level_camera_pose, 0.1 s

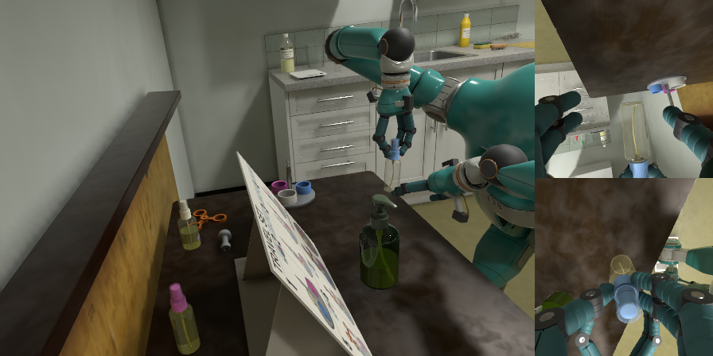R 261 330 865, -2 100 -1, 85 2 52, 15, tips 0 -17 145, 12 15 146, -12 17 146. L 294 412 795, -34 55 76, -94 -22 -26, 81, tips 0 48 146, 12 -50 147, -12 -50 147. Base. Camera 527, -4 39 92, 99 11 0
R565583466498600499585502552015t500500500i500500500m500500500 L573603449466555576406478474081t500500500i500500500m500500500 B500500500

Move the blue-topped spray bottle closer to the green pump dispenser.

R566590467499600499597501523001t500512495i500493498m500490496 L573606452464543583407491464072t500495500i500505500m500505500
